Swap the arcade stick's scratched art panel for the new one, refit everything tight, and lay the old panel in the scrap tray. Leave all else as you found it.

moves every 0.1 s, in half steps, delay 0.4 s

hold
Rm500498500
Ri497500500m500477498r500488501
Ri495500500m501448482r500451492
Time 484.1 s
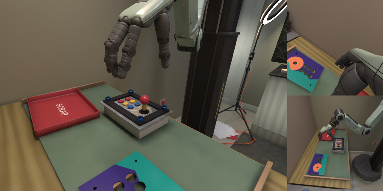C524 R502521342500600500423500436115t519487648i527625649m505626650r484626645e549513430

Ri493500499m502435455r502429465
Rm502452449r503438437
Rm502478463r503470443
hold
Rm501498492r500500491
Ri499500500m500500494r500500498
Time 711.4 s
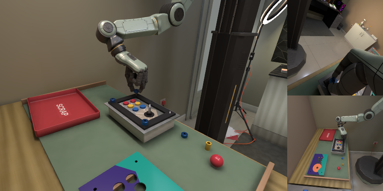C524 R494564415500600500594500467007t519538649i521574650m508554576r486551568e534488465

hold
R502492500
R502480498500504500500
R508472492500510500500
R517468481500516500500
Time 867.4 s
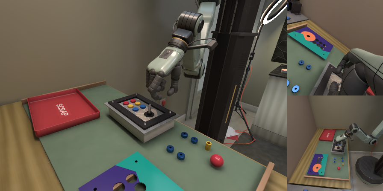C524 R516555380500600499424500435017t522531629i523581630m508552589r487549580e567552460

R491536526
R496534512
R498530506
R498524502
R500514500
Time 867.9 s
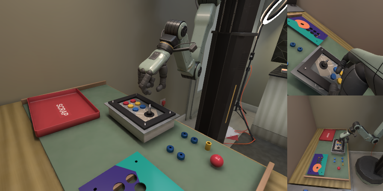C524 R511563395501600500424500435017t522531629i523581630m508552589r487549580e570558474

R500504500
hold
hold
R500508500
R500518500
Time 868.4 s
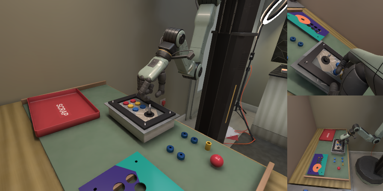C524 R511568396500600500424500435017t522531629i523581630m508552589r487549580e572559477

R500522500
R500518498
R500514500
R500510500
R500506500
R500504500
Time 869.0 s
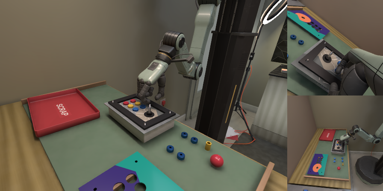C524 R511572396500600500424500435017t522531629i523581630m508552589r487549580e573559478

hold
hold
hold
Rt500503500i500497500
Rt500505500i500496500
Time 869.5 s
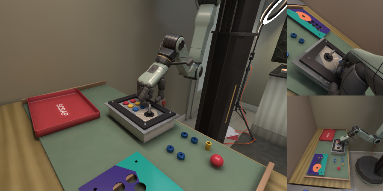C524 R511573396500600500424500435017t522531629i523581630m508552589r487549580e574559479

Ri500496500
Ri500496500
Rt500497500i500496500
Ri500496500
Rt500498500i500499500
Rt500504499i500498499m500500499r500500498
Rm500500497r500500497
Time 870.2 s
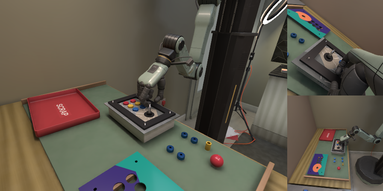C524 R511573396500600500424500436011t522534629i524575630m508552589r487549580e574559479

Rt500504499i500497499m500500496r500500496
Rt501504499i501496499
Rt501505498i501495498m500500497r500501497
Rt501506498i501494498m500500497r500501497
R500502500i501493497m500500497
Rt500507497m500500497r500500498
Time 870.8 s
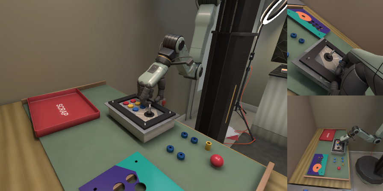C524 R511573396500600500424500436010t522535629i524575631m508552586r487549576e574559479

hold
Rt501508496i502492496m500501498r500501498
hold
Rt501509496i502490496m500501498r500501498
hold
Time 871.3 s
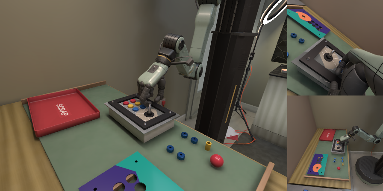C524 R511573396500600500424500436010t522535629i524575631m508553581r486550572e574559479

Rt500511496i501489495m500500497r500500498
hold
Rt501512495m500500498r500501498
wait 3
R500500500498500502500
R500498500496500504500
R500496500496500506500
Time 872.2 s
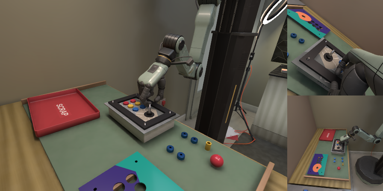C524 R511573396500600500424500435010t522535629i524575631m508554577r486552568e574559479

R500492500496500506500
R502490502494500506500
R502490502494502506500
R500490500494502506500t501511496i502487493m500500499r500500499
R500486500496500506500
R500484500
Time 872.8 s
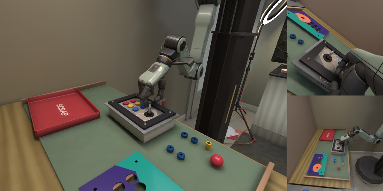C524 R511572396496600497424495436010t522536629i523575632m508554577r486552568e576560482

R500482500498500502500
R500476500
R500472500
R500482500
hold
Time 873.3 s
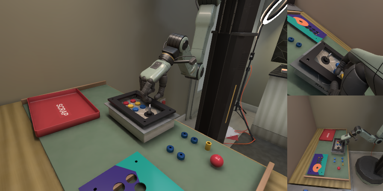C524 R511568396492599493424489436010t522536629i523575632m508554576r486552567e576560482

hold
R500486500
R500474500
R500474500
R500480502
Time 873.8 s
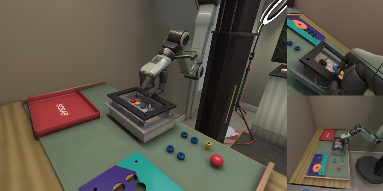C524 R511565396492599493424489436010t522536629i523575632m508554576r486552567e575560481

R498484504
R492490510
R481494523
R469498539
R456502556
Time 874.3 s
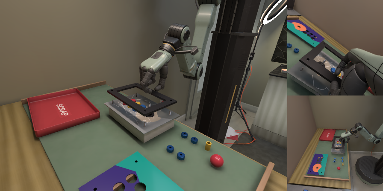C524 R511559396492599493424489436010t522536629i523575632m508554576r486552567e573559478

R448506564
R447506568
R447506568500500502500
R447508568
R447508568
